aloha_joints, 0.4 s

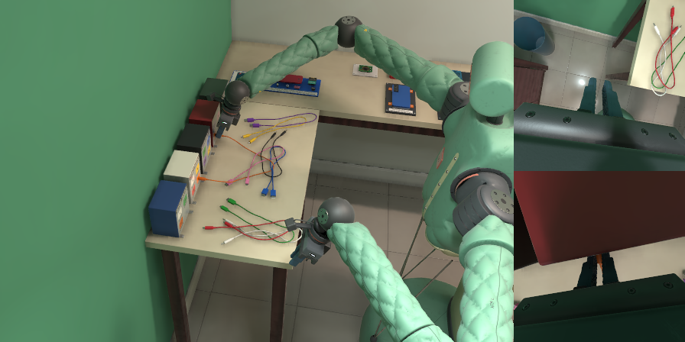R joints 96 47 -105 94 -104 66 -127, 908 -288 47, 35 -1 -94, -2 -100 0, 10. L joints 114 84 -103 141 -101 81 -123, 556 377 199, 43 -1 -90, -2 -100 0, 12. Torso joints 563. Base. Camera 519 1299 1366, 11 -72 -68, -99 -16 1
[1.995, 1.465, -1.802, 2.463, -1.767, 1.406, -2.147, 0.11, 1.669, 0.826, -1.831, 1.647, -1.808, 1.147, -2.222, 0.09, 0.563, 0.000, 0.000, 0.000]

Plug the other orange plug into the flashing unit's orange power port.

[1.995, 1.465, -1.803, 2.463, -1.768, 1.405, -2.147, 0.11, 1.672, 0.827, -1.830, 1.650, -1.806, 1.151, -2.221, 0.23, 0.563, 0.000, 0.000, 0.000]
